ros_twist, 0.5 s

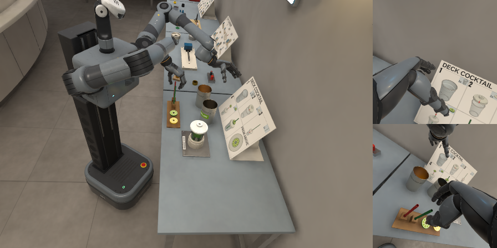R 292 253 200, 0 -1 -100, 95 31 0, 40, tips 17 18 123, 26 75 125, 6 75 125, -15 75 121. L 550 447 253, 77 -28 -57, -35 -94 -1, 96, tips 17 13 122, 29 -106 123, 6 -107 125, -18 -107 121. Base. Camera 806 -683 960, -28 65 -71, 86 50 12

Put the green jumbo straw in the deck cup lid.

right_twist: {linear: {x: 0.003, y: -0.001, z: -0.034}, angular: {x: 0.00, y: 0.00, z: 0.00}}
right_gripper: {position: 0.026}
right_thumb: {thumb_x: 0.000, thumb_y: 0.014, thumb_z: -0.001}
right_index: {index_x: 0.000, index_y: -0.011, index_z: -0.001}
right_middle: {middle_x: 0.000, middle_y: -0.012, middle_z: 0.000}
right_ring: {ring_x: 0.003, ring_y: -0.015, ring_z: 0.000}
left_twist: {linear: {x: 0.000, y: 0.000, z: 0.000}, angular: {x: 0.00, y: 0.00, z: 0.00}}
left_gripper: {position: 0.096}
left_thumb: {thumb_x: 0.000, thumb_y: 0.000, thumb_z: 0.000}
left_index: {index_x: 0.000, index_y: 0.000, index_z: 0.000}
left_middle: {middle_x: 0.000, middle_y: 0.000, middle_z: 0.000}
left_ring: {ring_x: 0.000, ring_y: 0.000, ring_z: 0.000}
cmd_vel: {linear: {x: 0.000, y: 0.000}, angular: {z: 0.000}}
